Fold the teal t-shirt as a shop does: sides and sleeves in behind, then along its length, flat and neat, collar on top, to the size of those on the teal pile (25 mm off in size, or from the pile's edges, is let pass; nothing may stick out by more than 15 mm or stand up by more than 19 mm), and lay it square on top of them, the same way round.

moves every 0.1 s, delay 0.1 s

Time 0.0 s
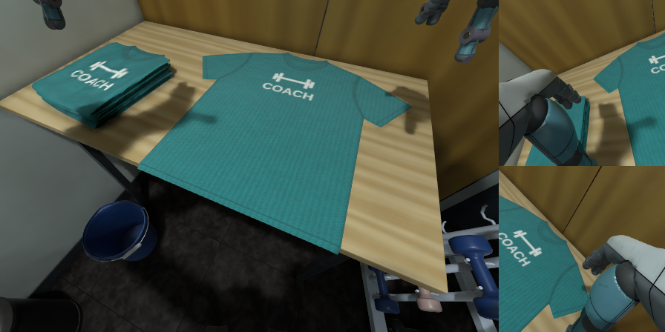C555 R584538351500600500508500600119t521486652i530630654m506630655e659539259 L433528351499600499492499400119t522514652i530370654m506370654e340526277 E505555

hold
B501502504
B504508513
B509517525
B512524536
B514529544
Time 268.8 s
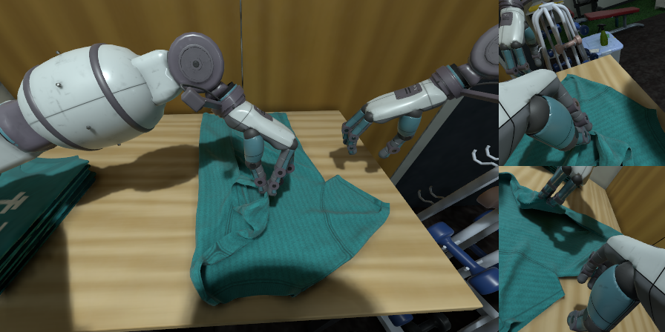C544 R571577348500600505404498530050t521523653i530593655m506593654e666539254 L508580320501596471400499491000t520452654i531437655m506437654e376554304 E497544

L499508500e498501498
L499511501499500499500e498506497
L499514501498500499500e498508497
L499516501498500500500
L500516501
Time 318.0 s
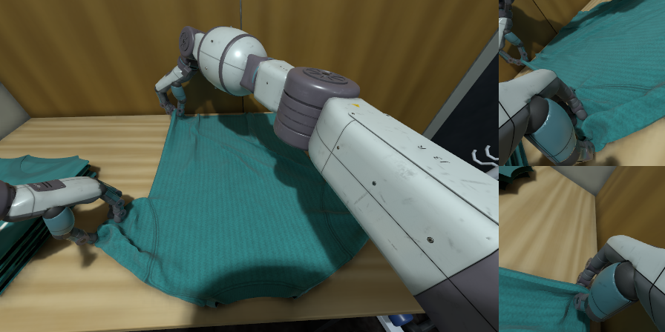C544 R430594423499600503402499519000t523551651i530570654m506567653e525542331 L417602309501600500454500411038t521471653i530413655m506412655e327530203 E497544

L500502500
L500502500
L500502500
L500502500
hold
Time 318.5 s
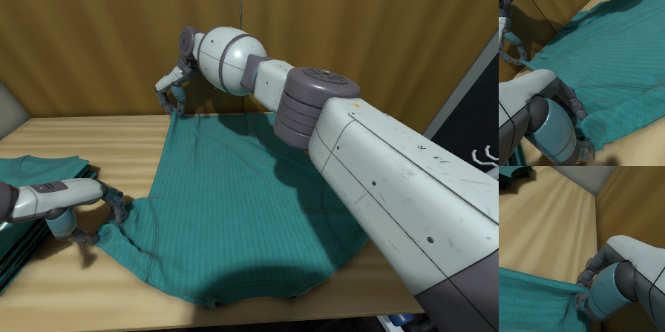C544 R430594423499600503402499519000t523551651i530570654m506567653e525542331 L417603309501600500454500411038t521471653i530413654m506413655e327530203 E497544

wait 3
L499503499501500500500
L499503499502500500500t500501501m501500500
L500502499502500499500
hold
L499503500i500499500
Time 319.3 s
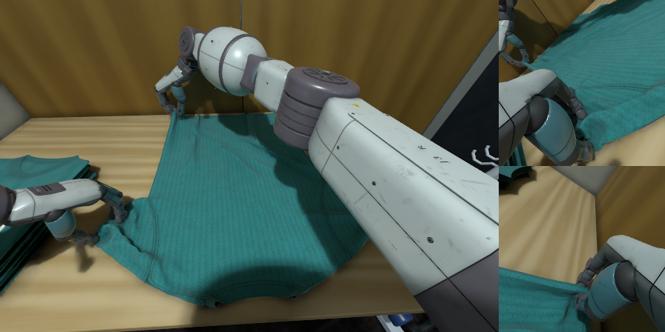C544 R430594423499600503402499519000t523551651i530570654m506567653e525543331 L417603309502600503454503411037t521471654i530413655m506413655e327528201 E497544

Lt501502500m499500500
Li500500501
Li500501500
hold
Lt501502500
Lt501503500i500499500m500499500
L500503501t501507500i500494500m500495500
Lt501512500i500490500m500492500
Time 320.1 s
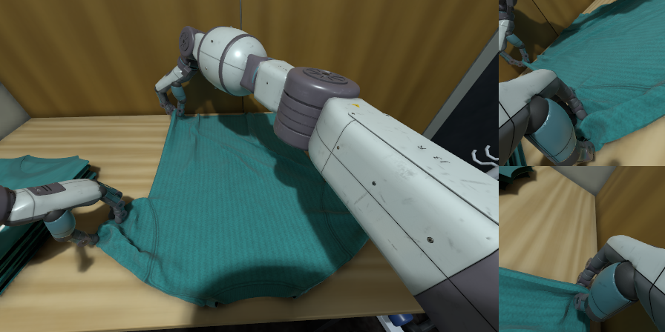C544 R430594423499600503402499519000t523551651i530570654m506567653e525542331 L417603309502600502454503411040t521472653i530412655m505411655e327529201 E497544

L501502502t501517500i500486500m500490500
L501502502t501520500i500484499m500490500
L501502502t500521499i500483499m500489500
L501503502t500520499i500487499m500489500
L501502503t500518498i500494500m500491500
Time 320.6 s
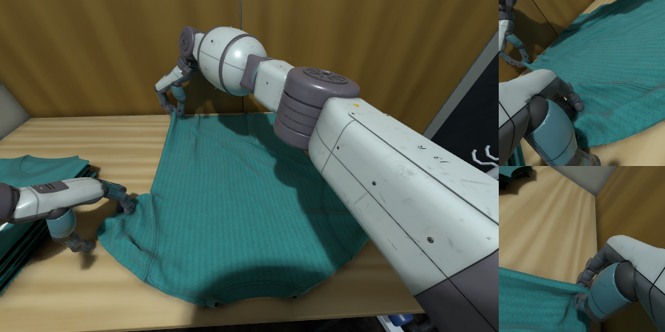C544 R430594423499600503402499519000t523551651i530570654m506567653e525542331 L418603310502600502454503411086t522498652i530388654m505394655e327530203 E497544

L501502503i500500501
L501502503t499502500i500502501m500497500
L501501502t499491502i500502501
L501502503t499487502m501498500
L501502504t500487502i500501500
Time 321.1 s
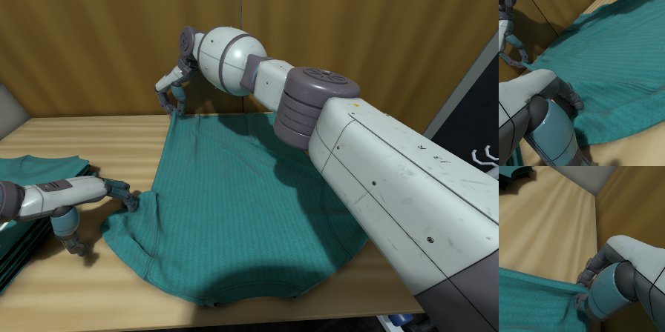C544 R430594423499600503402499519000t523551651i530570654m506567653e525543331 L418604312502600502454503411095t521504652i530388655m506388655e327532205 E497544

L501503504t500487501
L501503504t500489501m500501500
L501502504t500488501
L501502504t500490501
L501502504t500491500i500499500
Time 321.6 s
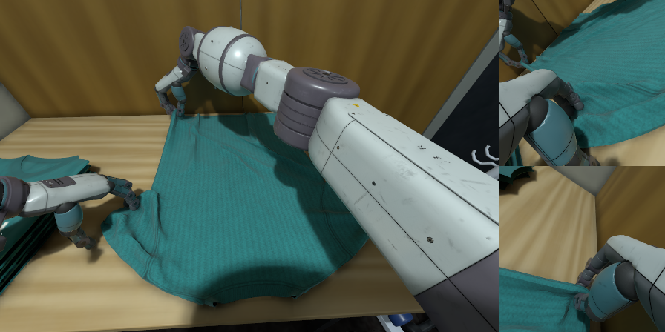C544 R430594423499600503402499519000t523551651i530570654m506567653e525542331 L419603313501600502454502411086t521496653i530389655m506389654e327534207 E497544

L501502504
L501502504
L501502503
Lt500497501i500499500
Lt500498501
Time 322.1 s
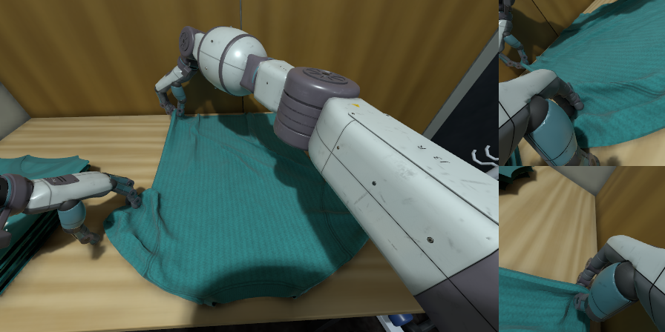C544 R430594423499600503402499519000t523551651i530570654m506567653e525542331 L420603314501600502454502411083t521492654i530388655m506389654e327535208 E497544

Lt500499501
hold
Lt501500500
Lt501501500
Lt500501499i500501500m500501500
L500495500501501500500t500498499i500504500m500505500
L499487500500502500500t500495500i500508500m500508500
L499480501500503500500t500492500i500510500m500510500
L499478501499505501500t500490500i500510500m500511500
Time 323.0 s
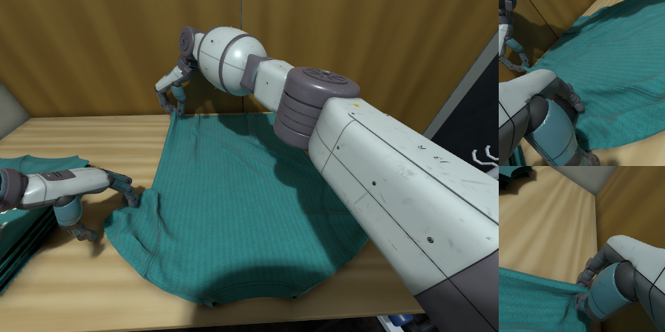C544 R430594423499600503402499519000t523551651i530570654m506567653e525542331 L419598314501600502451502413071t522488653i530396655m506397655e327534208 E497544

L498482501499508501500t500490500i500510500m500511500
L498487502500511500500t500490500i500510500m500511500
L497490502500513500500t500491500i500511500m500510500
L497491501500515500500t500491500i500506500m500505500
L496491501500516500500t500497500i500506500m500505500
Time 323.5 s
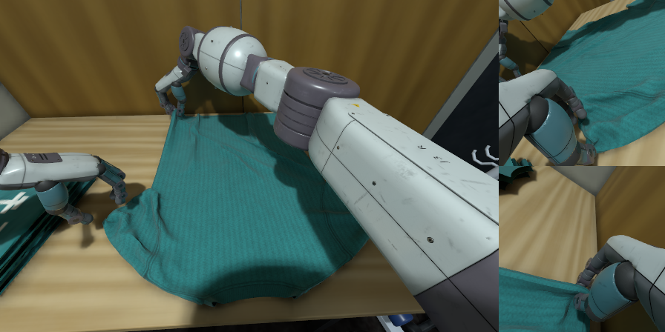C544 R430594423499600503402499519000t523551651i530570654m506567653e525542331 L418591315500600501434501425040t522473653i530412655m506413655e327534208 E497544

L496492501500516500500t500497500
L496493501500516500500t500499500i500502500m500501500
L495494501500516500500t500493499i500505499m500502499
L495495501500515500500t500498500i500501500m499500500
L495496501500515501500
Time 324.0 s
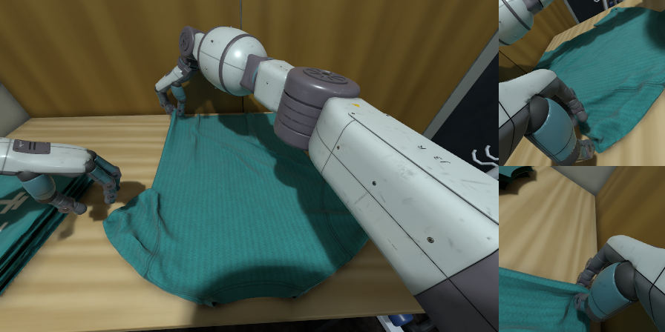C544 R430594423499600503402499519000t523551651i530570654m506567653e525542331 L416587315501600502414502448030t522467653i530418654m506416654e327536211 E497544

L496497501499514501500i500498500
L496498501499513500500
L496499501500512500500
L496499500500511501500
L496499500500509501500
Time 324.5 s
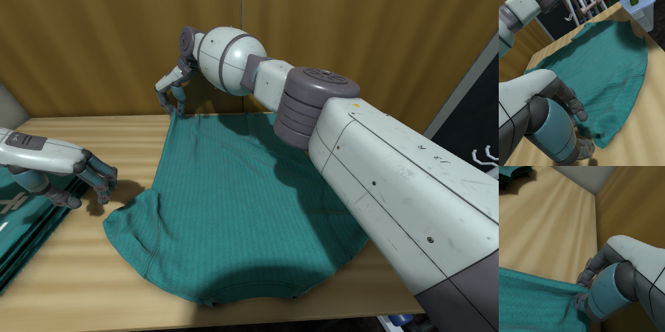C544 R430594423500600503402499519000t523551651i530570654m506567653e525542331 L413586315501600501404501471033t522469653i530416654m505416655e327540216 E497544

L497500500500507500500
hold
hold
hold
L500503497t500498500i500502500m500502500
L500506495499500501500t500495499
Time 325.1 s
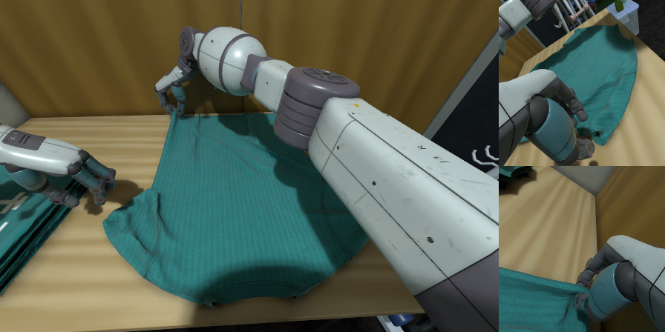C544 R430594423499600503402499519000t523551651i530570654m506567653e525542331 L413586315501600501403501477032t522469653i530416654m505416655e327541217 E497544

L500509493499499501500t500498500i500500501
L501512493i500501500
L501513493499499500500i500501500
L500514494499499500500
L500516496500499499500
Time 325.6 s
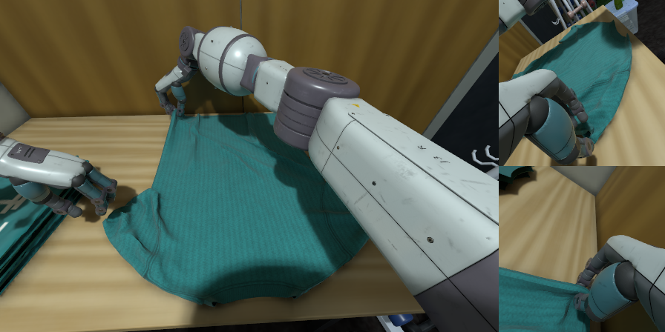C544 R430594423499600503402499519000t523551651i530570654m506567653e525542331 L413592312500600500403500476028t522466653i530418655m505417655e327539214 E497544

L499516497500499499500
L499515499500499498500
L500514499
L500512499500500499500
L500509500500500499500
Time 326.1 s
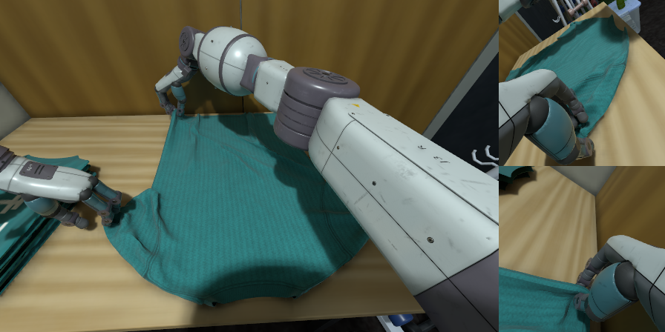C544 R430594423499600503402499519000t523551651i530570654m506567653e525542331 L413600310502600499403502474028t522466653i530418655m505417654e327538212 E497544

hold
L500501500
hold
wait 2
L500501500
L500502500
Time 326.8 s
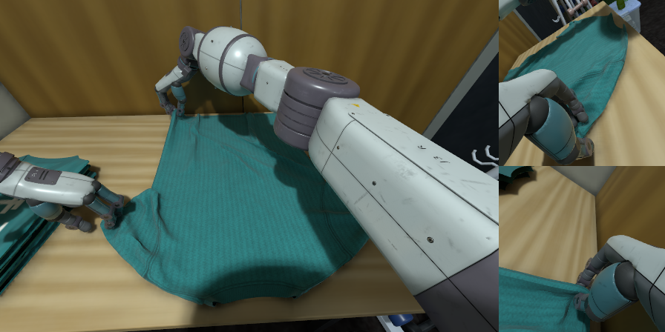C544 R430594423499600503402499519000t523551651i530570654m506567653e525542331 L413602310503600500403503474028t522466653i530418655m505417655e327538212 E497544

L500502500
L500502500
L500502500
L500502500
L500502500
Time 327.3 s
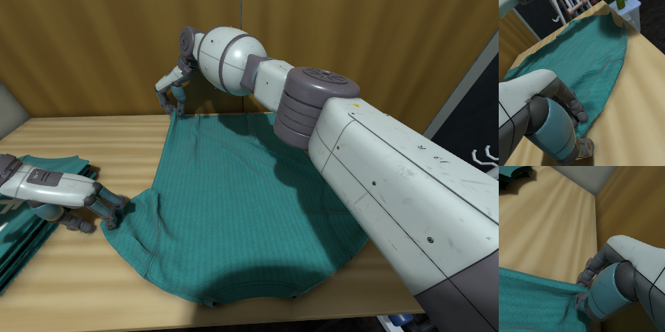C544 R430594423499600503402499519000t523551651i530570654m506567653e525542331 L413603310503600499403503474028t522466653i530418655m505417654e327539212 E497544

L500502500
L500502500
hold
Lm501500500
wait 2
Lt500498500i500502500m500501500
Lt500495500i500505500m500505500
Li500505500
Lt500494500i500506500m500505500
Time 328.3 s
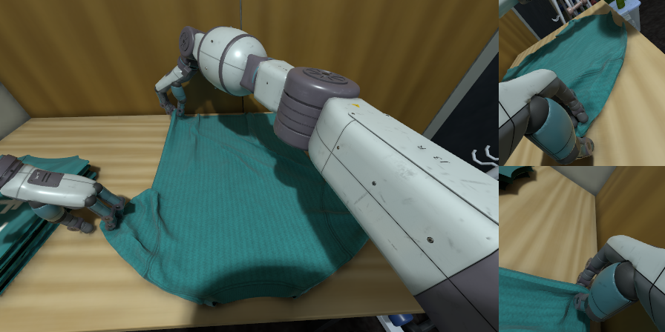C544 R430594423499600503402499519000t523551651i530570654m506567653e525542331 L413603310503600499403502474023t522465654i530421655m506420655e327539213 E497544

Lt500494500i500506500m500505500
L500502501500500500500t500494500i500506500m500505500
Lt500493500i500506500m500505500
Lt500493500i500506500m500505500
Lt499493499i500507500m500505500
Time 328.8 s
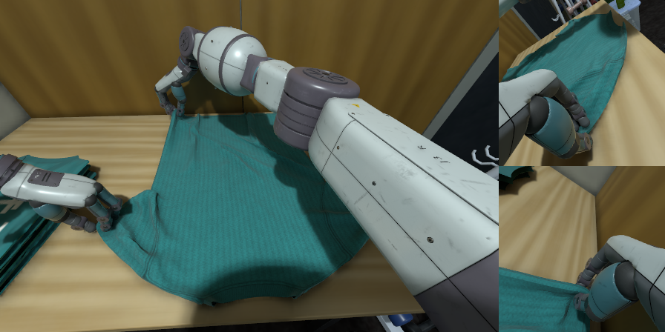C544 R430594423499600503402499519000t523551651i530570654m506567653e525542331 L413603311502600499403502474008t522458654i530430655m506428655e327539213 E497544

Lt500492499i500507499m500505500
Lt500493499i500507499m500505500
Li500504499m500506499
Lt500498499i500503499m500506499
Lt500495498i500505498m500501499
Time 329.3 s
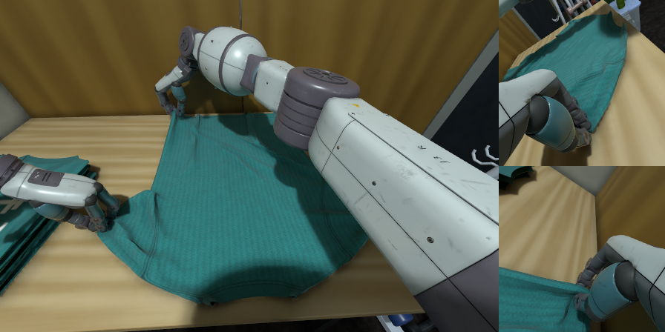C544 R430594423499600503402499519000t523551651i530570654m506567653e525542331 L413603311503600500403502474000t521454655i530435656m506434655e327539213 E497544

Lt501489497i500507497m500502498
Lt501484496i499509497m500503498
Lt501481495i499511496m500504498
L500502500i499511496
hold
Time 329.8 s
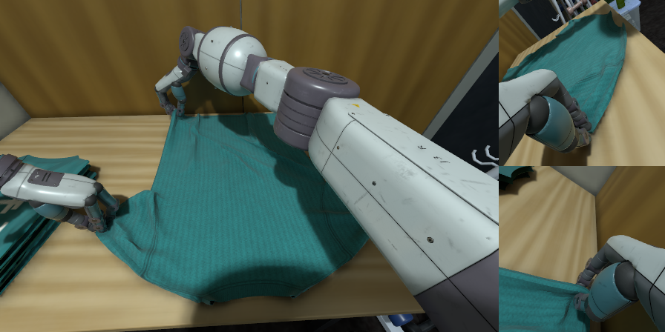C544 R430594423499600503402499519000t523551651i530570654m506567653e525542331 L413603310502600499403502474000t521454654i530436655m506434655e327539213 E497544

hold
L500498499500501499500
L499495499500502498500
L497491499501502497500
L496490497501503497500
L495490495501504497500
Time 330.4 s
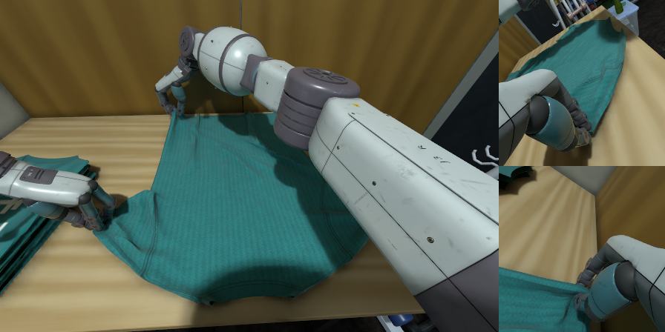C544 R430594423499600503402499519000t523551651i530570654m506567653e525542331 L412600310506600500403506477000t521453654i530436656m506434655e327537211 E497544

L495492495500504496500
L495494494500503496500
L494495493500503496500
L495496493500503497500
L496498494500502498500
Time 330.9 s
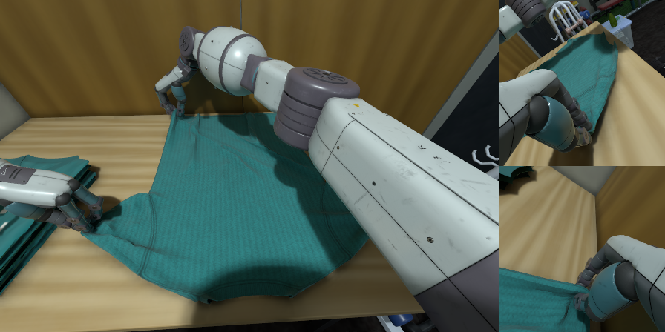C544 R430594423499600503402499519000t523551651i530570654m506567653e525542331 L409596306513599501402513484000t521453654i530435656m506434655e327532206 E497544

L498500497500501499500
hold
L500500500
hold
hold
R501499500 L502495500
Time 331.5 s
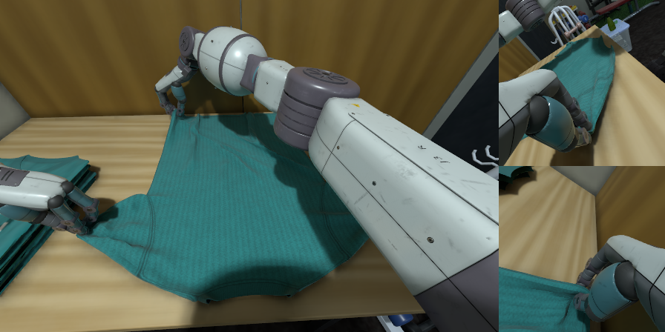C544 R430594423499600503402499519000t523551651i530570654m506567653e525542331 L409596305514599501402514485000t521453654i530435656m506434655e327531205 E497544

R502497500 L504491500
R503496500 L505488500500501500500
R504496500 L505486500
R504496500 L506485501
R504495500 L508484501
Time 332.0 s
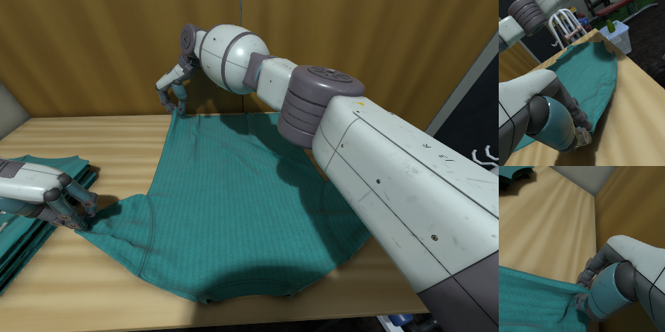C544 R432592423499600503402499519000t523551651i530570654m506567653e527542332 L412589306514599501402514486000t521453654i530435656m506434655e327532206 E497544

R505495501 L509483500
R506495501e506493502 L510481500
R506494500e507493502 L512481501500501499500
R506493501 L513481501
R506495501 L514480501500501500500
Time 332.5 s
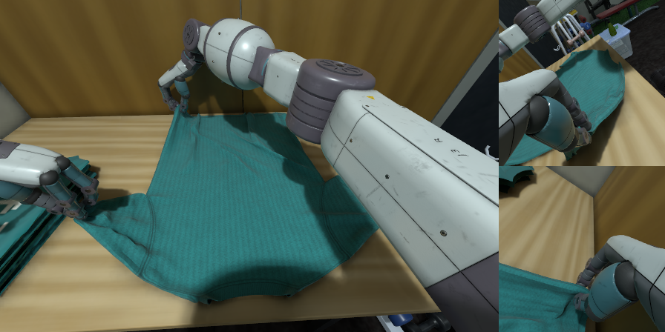C544 R435589423499600503402499519000t523551651i530570654m506567653e531540332 L418579306514599501402514486000t521453654i530435656m506434655e327535210 E497544

R506495501500500499500 L515480501500501501500
R507494501 L518479501500501502500
R507494501 L520478501500500502500
R507495501 L522478502500500503500
R507495501 L523479502499501503500
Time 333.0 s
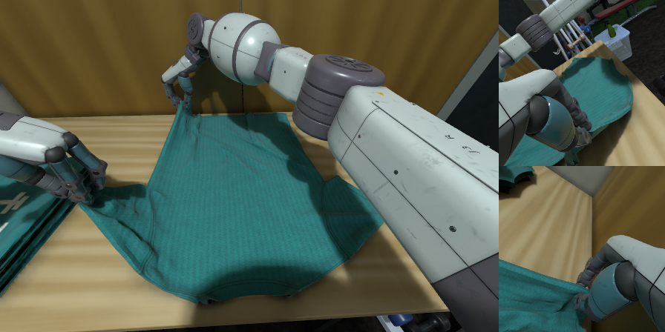C544 R439586423500600503402500519000t523551651i530570654m506567653e534538333 L428568307510599501401510487000t521453654i530435656m506434655e328543222 E497544

R508496501 L525482502499501503500e506515537
R509496501500500501500 L527485503500501503500
R510496501 L529487502500501503500
R511496501501500502500 L531489502500501504500
R511497501501500502500 L532490503500501504500
